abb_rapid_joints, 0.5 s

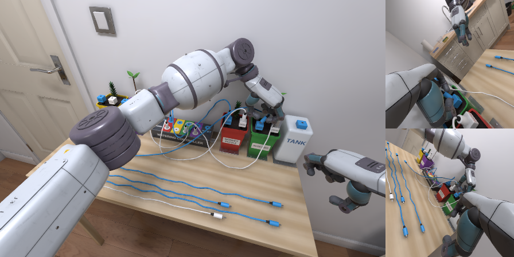R joints 110 79 -62 127 77 -56 12, 672 -294 171, 24 0 -97, 78 59 20, 35, tips 23 20 140, 23 97 141, 9 54 93. L joints 124 6 -69 48 109 -78 -69, 910 -151 180, 15 -13 -98, 29 95 -9, 7, tips 25 -39 133, 27 -80 135, 8 -54 90. Torso joints 285. Base. Camera 334 -27 578, 74 18 -65, 25 -97 2
T_ROB_R: MoveAbsJ [110.0,78.7,-62.1,126.5,77.4,-55.7,12.1], vmax, fine, tool0;
T_ROB_R: g_MoveTo 35.4;
T_ROB_R: Set_thumb [22.9,19.6,140.0];
T_ROB_R: Set_index [23.3,96.9,141.2];
T_ROB_R: Set_middle [8.7,54.0,92.7];
T_ROB_L: MoveAbsJ [124.3,6.3,-68.8,48.2,109.1,-78.4,-69.2], vmax, fine, tool0;
T_ROB_L: g_MoveTo 7.2;
T_ROB_L: Set_thumb [24.5,-39.0,132.9];
T_ROB_L: Set_index [26.7,-79.6,135.3];
T_ROB_L: Set_middle [8.5,-53.6,90.4];
Set_torso [284.7];
Set_base [0.0,0.0,0.0];

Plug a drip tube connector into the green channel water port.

T_ROB_R: MoveAbsJ [110.0,78.6,-62.1,126.5,77.4,-55.7,12.1], vmax, fine, tool0;
T_ROB_R: g_MoveTo 35.5;
T_ROB_R: Set_thumb [22.4,19.3,139.3];
T_ROB_R: Set_middle [8.7,54.0,92.1];
T_ROB_L: MoveAbsJ [124.6,6.0,-68.6,47.5,109.0,-79.0,-69.3], vmax, fine, tool0;
T_ROB_L: g_MoveTo 9.7;
T_ROB_L: Set_thumb [24.3,-36.5,133.6];
T_ROB_L: Set_index [25.9,-76.4,133.6];
T_ROB_L: Set_middle [7.7,-56.4,99.9];
